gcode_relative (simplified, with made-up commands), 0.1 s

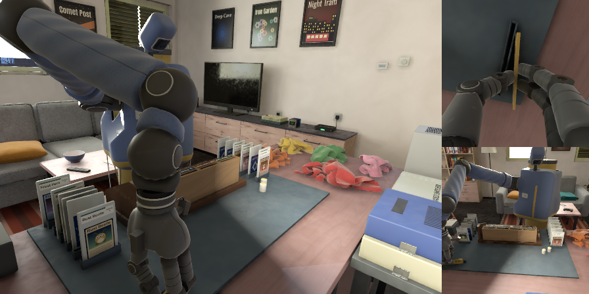R 968 -152 51, 0 0 -100, 82 58 0, 0, tips 0 -11 176, 15 11 178, -15 11 177. Base. Camera 1341 -219 436, -87 40 -28, 41 91 4

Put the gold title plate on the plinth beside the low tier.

G91 G1 X-1.6 Y0.1 Z19.5 A0.0 B0.1 C1.0 S0.4
